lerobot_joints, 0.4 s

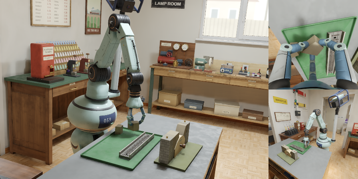R joints 11 20 129 6 23 5, 370 -70 79, 6 1 -100, 93 -37 5, 37, tips 0 -22 144, 26 11 146, -27 12 146. Torso joints 310. Base. Camera 1341 -1247 615, -63 75 -22, 76 65 6
{"j1.pos": 11.3, "j2.pos": 19.5, "j3.pos": 129.4, "j4.pos": 5.8, "j5.pos": 23.2, "j6.pos": 5.2, "grip.pos": 26, "thumb_x.pos": 0.0, "thumb_y.pos": -22.4, "thumb_z.pos": 144.0, "index_x.pos": 25.7, "index_y.pos": 10.6, "index_z.pos": 145.6, "middle_x.pos": -26.7, "middle_y.pos": 11.9, "middle_z.pos": 145.7, "t1.pos": 310.5, "forward.pos": 0.0, "left.pos": 0.0, "turn_left.pos": 0.0}

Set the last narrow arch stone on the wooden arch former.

{"j1.pos": 19.3, "j2.pos": 17.9, "j3.pos": 124.2, "j4.pos": 31.1, "j5.pos": 34.2, "j6.pos": 0.4, "grip.pos": 16, "thumb_x.pos": 0.0, "thumb_y.pos": -16.3, "thumb_z.pos": 141.8, "index_x.pos": 6.8, "index_y.pos": 6.5, "index_z.pos": 138.5, "middle_x.pos": -8.3, "middle_y.pos": 5.4, "middle_z.pos": 138.9, "t1.pos": 310.4, "forward.pos": -0.1, "left.pos": -0.2, "turn_left.pos": 0.0}
